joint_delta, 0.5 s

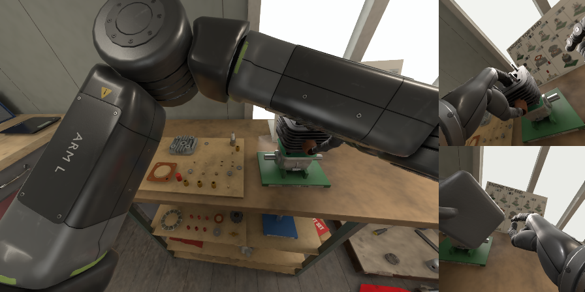R joints -18 117 39 122 -104 25 -110, 529 -192 179, 29 49 -82, 92 9 38, 0, tips 33 78 94, 29 110 121, 5 40 64, -10 38 59, -22 37 55. L joints 138 -2 -103 97 68 -105 113, 521 -33 190, 42 23 -88, -80 -35 -48, 51, tips 14 -8 124, 23 -74 125, 9 -73 126, -10 -43 56, -22 -42 50. Torso joints 170. Base. Head 25 30. Camera 170 36 409, 68 37 -64, 41 -91 -8

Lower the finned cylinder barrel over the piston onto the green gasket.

R503498500502502502498500t500501500i500500500m500500500r500499500l500500500 L461495543491454439487485t507452487i499519495m497521491r499500500l500500500 B500500500 E500500
